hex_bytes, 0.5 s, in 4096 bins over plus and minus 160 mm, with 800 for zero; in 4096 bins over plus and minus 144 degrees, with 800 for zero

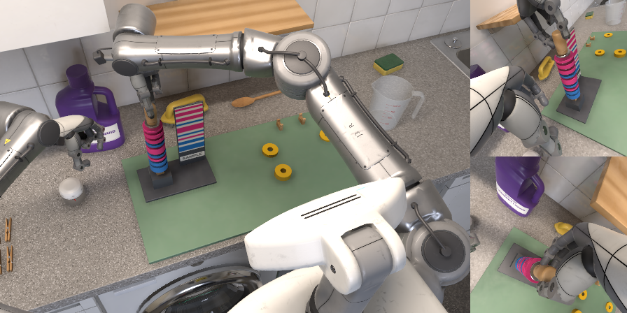R -187 753 764, 18 89 -42, -19 45 87, 26, tips 15 29 134, 26 70 135, 7 73 135, -11 46 60. L -311 810 662, 25 97 -9, -34 0 -94, 23, tips 15 -23 122, 17 -78 124, 7 -48 80, -11 -44 71. Camera 1054, 2 77 64, 100 -3 0

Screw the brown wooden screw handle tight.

8107F98017F57B876FBA47FF73083481286B81B80387481F8008008007FF801800800800800C7B800800800800800800800800800800800800
